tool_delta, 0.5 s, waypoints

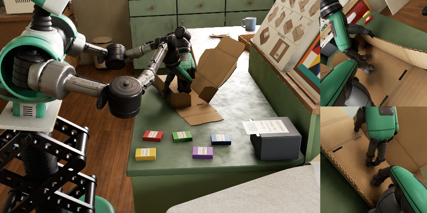R 25 540 1266, -28 94 -16, 80 33 50, 58, tips 14 6 124, 23 78 125, 6 81 124, -10 40 66, -21 39 60. L 64 551 1396, 3 100 -3, 5 2 100, 96, tips 16 10 123, 24 -106 124, 6 -106 126, -10 -40 66, -21 -39 60. Base. Camera 567, -2 42 91, 100 5 0

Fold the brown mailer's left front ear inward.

R498505507502500500517t500501500i502525498m501514502r500500499l500500500 L504502517494503501500t499498501i500500500m506505502r500500500l500499500 B500500500
